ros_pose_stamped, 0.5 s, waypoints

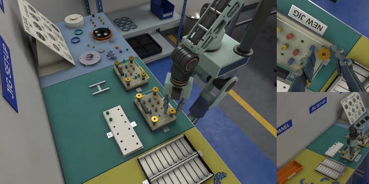R 368 195 87, 0 -1 -100, -70 72 0, 37. Base. Camera 724 527 756, -32 -56 -77, -87 49 0
pose: {position: {x: 0.3680, y: 0.1955, z: 0.0865}, orientation: {x: 0.375, y: -0.927, z: 0.002, w: 0.002}}
gripper: {position: 0.0369}
base: {forward: 0.0000, left: 0.0000, turn_left: 0.000}

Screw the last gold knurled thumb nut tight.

pose: {position: {x: 0.3674, y: 0.1971, z: 0.0867}, orientation: {x: 0.797, y: -0.604, z: 0.000, w: 0.003}}
base: {forward: -0.0001, left: -0.0001, turn_left: 0.000}
